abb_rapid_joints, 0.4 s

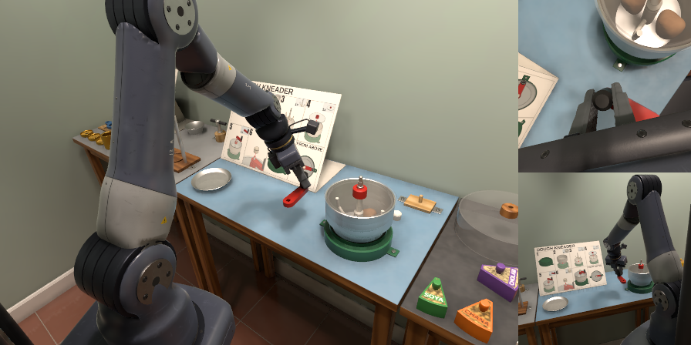R joints 14 33 96 -29 40 73, 501 -178 911, 16 -36 -92, -92 -40 0, 21. Torso joints 474. Base. Camera -202 -328 1390, 79 30 -53, 29 -95 -11
MoveAbsJ [13.6,33.1,95.7,-28.9,40.2,73.3], vmax, fine, tool0;
g_MoveTo 20.7;
Set_torso [474.2];
Set_base [0.0,0.0,0.0];

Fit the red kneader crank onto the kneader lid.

MoveAbsJ [20.7,28.9,87.0,-22.7,49.9,60.4], vmax, fine, tool0;
g_MoveTo 0.0;
Set_base [0.1,0.1,0.0];
